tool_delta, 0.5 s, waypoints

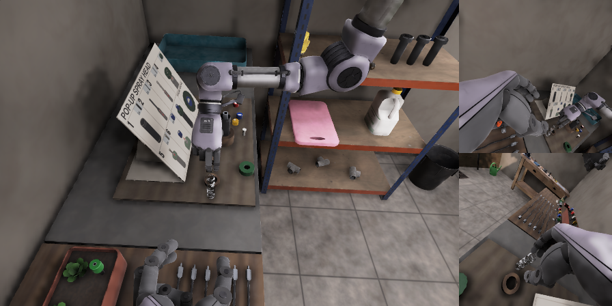R -21 567 503, 1 100 0, -4 0 -100, 38, tips 15 20 125, 23 74 126, 5 73 125, -11 40 66, -27 38 59. L -29 333 128, 19 42 89, 98 0 -21, 52, tips 15 -14 125, 23 -80 126, 5 -81 125, -11 -40 66, -27 -37 60. Base. Camera 1563, 3 73 68, 100 -4 0

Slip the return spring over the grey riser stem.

R497526505500500500501t500500500i500500500m500500500r500500499l500500500 L500500500500500500501t500501500i500500500m500500500r500500500l500500500 B500500500
